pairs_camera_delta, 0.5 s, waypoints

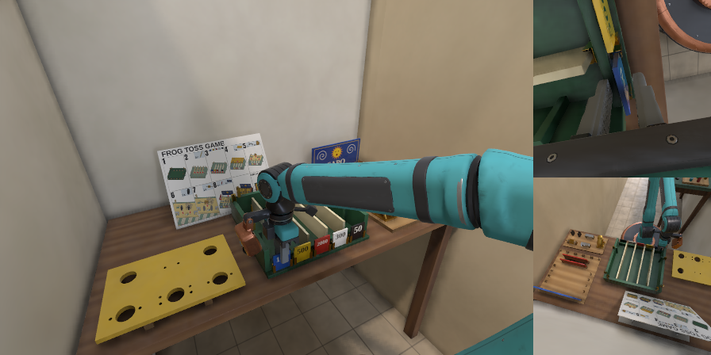R 41 214 685, 5 90 43, 41 37 -83, 24. Base. Camera 1354, -6 -90 -43

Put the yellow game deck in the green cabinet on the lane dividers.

position x=-8 y=-34 z=-19 rotation rx=-0.1 ry=+0.0 rz=-0.2 | base forward=+1 left=-1 turn_left=+0.0
